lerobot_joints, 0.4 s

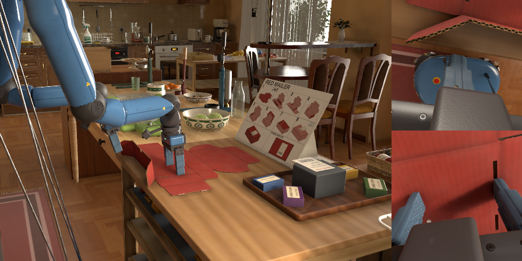R joints -20 13 76 -2 -84 24, 506 -71 796, 9 -1 -100, -8 -100 0, 94. L joints -19 -19 113 -1 -77 17, 362 120 826, 28 -8 -96, -4 -100 7, 0. Torso joints 737. Base. Camera -94 -1328 1310, 46 85 -27, 88 -47 1
{"right_j1.pos": -19.7, "right_j2.pos": 12.9, "right_j3.pos": 75.6, "right_j4.pos": -2.0, "right_j5.pos": -84.1, "right_j6.pos": 24.1, "right_grip.pos": 100, "left_j1.pos": -19.3, "left_j2.pos": -19.2, "left_j3.pos": 113.4, "left_j4.pos": -1.0, "left_j5.pos": -77.4, "left_j6.pos": 17.5, "left_grip.pos": 0, "t1.pos": 736.9, "forward.pos": 0.0, "left.pos": 0.0, "turn_left.pos": 0.0}

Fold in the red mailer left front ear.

{"right_j1.pos": -19.4, "right_j2.pos": 12.9, "right_j3.pos": 73.4, "right_j4.pos": -1.7, "right_j5.pos": -81.8, "right_j6.pos": 23.4, "right_grip.pos": 100, "left_j1.pos": -16.4, "left_j2.pos": -16.4, "left_j3.pos": 109.9, "left_j4.pos": -2.1, "left_j5.pos": -78.3, "left_j6.pos": 13.0, "left_grip.pos": 0, "t1.pos": 735.9, "forward.pos": 0.1, "left.pos": 0.1, "turn_left.pos": 0.0}
